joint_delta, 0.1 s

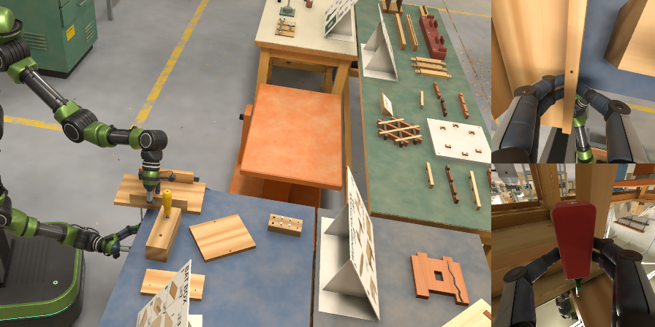R joints -9 -12 68 -128 -59 52, 530 -232 621, 98 11 15, -11 99 -5, 35, tips 0 -24 142, 12 29 147, -12 29 147. L joints -40 53 57 29 -94 121, 580 -241 836, 4 11 -99, -24 -96 -12, 9, tips 0 11 143, 12 -15 146, -12 -15 146. Torso joints 437. Base. Camera 554 -1557 2108, 20 74 -64, 98 -18 9

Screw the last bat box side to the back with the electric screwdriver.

R500503498499497506485t500530487i500468488m500470489 L501491491501510493491t500471482i500528486m500529486 B500500500
